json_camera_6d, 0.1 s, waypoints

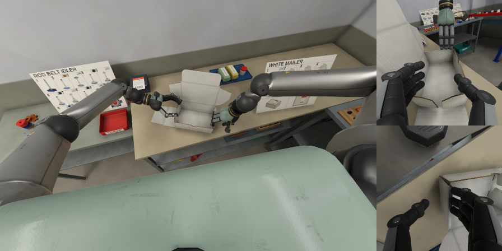R 172 -16 694, -21 32 92, -96 -26 -13, 41, tips 0 -30 145, 23 32 146, 0 29 146, -23 29 147. L -62 -97 693, 95 24 21, -19 95 -24, 59, tips 0 40 145, 23 -38 147, 0 -38 147, -23 -38 147. Base. Head -11 62. Camera 696, 0 -47 -88
{"right": {"position": [0.172, -0.016, 0.694], "rotation": [-0.199, 0.910, -0.363, -0.956, -0.261, -0.131], "gripper": 0.041, "thumb": [0.000, -0.030, 0.145], "index": [0.023, 0.032, 0.146], "middle": [0.000, 0.029, 0.146], "ring": [-0.023, 0.029, 0.147]}, "left": {"position": [-0.062, -0.097, 0.693], "rotation": [0.263, -0.190, -0.946, -0.191, 0.951, -0.244], "gripper": 0.059, "thumb": [0.000, 0.040, 0.145], "index": [0.023, -0.038, 0.147], "middle": [0.000, -0.038, 0.147], "ring": [-0.023, -0.038, 0.147]}, "base": [0.000, 0.000, 0.000], "head": [-0.185, 1.080]}

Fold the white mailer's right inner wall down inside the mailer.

{"right": {"position": [0.176, -0.010, 0.705], "rotation": [-0.202, 0.910, -0.362, -0.963, -0.252, -0.098], "gripper": 0.038, "thumb": [0.000, -0.029, 0.145], "index": [0.023, 0.031, 0.147], "middle": [0.000, 0.027, 0.147], "ring": [-0.023, 0.028, 0.147]}, "left": {"position": [-0.062, -0.088, 0.713], "rotation": [0.009, -0.255, -0.967, -0.174, 0.952, -0.253], "gripper": 0.060, "thumb": [0.000, 0.039, 0.145], "index": [0.023, -0.038, 0.147], "middle": [0.000, -0.037, 0.147], "ring": [-0.023, -0.037, 0.147]}, "base": [0.000, 0.000, 0.000], "head": [-0.194, 1.074]}
